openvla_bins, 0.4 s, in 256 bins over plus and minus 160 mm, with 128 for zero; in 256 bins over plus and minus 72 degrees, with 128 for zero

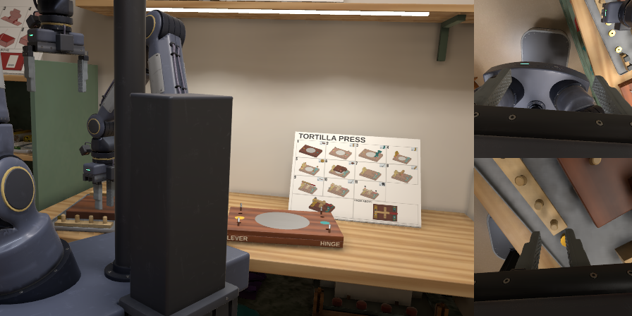R -378 130 1253, -5 98 17, 51 -13 85, 32. L -405 -161 994, -4 98 17, 64 -11 76, 110. Base. Camera 436, 4 -98 -17

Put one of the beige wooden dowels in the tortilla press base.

126 149 134 128 128 128 74 128 128 128 128 128 128 255 128 128 128
